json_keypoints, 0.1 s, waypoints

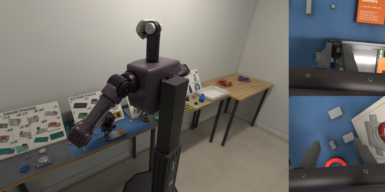R 332 -193 875, 24 35 -91, 83 -56 0, 63. L 364 139 842, 38 -9 -92, -24 -97 0, 18. Base. Camera -496 679 1667, 59 -67 -45, -74 -67 2
{"right": {"points": [303.2, -234.5, 983.8, 297.6, -169.8, 874.7, 365.9, -216.4, 874.9]}, "left": {"points": [318.1, 150.3, 952.3, 359.1, 120.7, 841.8, 368.3, 157.8, 841.9]}, "base": [0.0, 0.0, 0.000]}

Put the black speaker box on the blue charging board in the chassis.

{"right": {"points": [303.3, -234.3, 983.9, 297.7, -169.6, 874.8, 366.0, -216.2, 875.0]}, "left": {"points": [318.4, 149.4, 946.7, 359.7, 122.0, 836.0, 367.9, 156.6, 836.2]}}
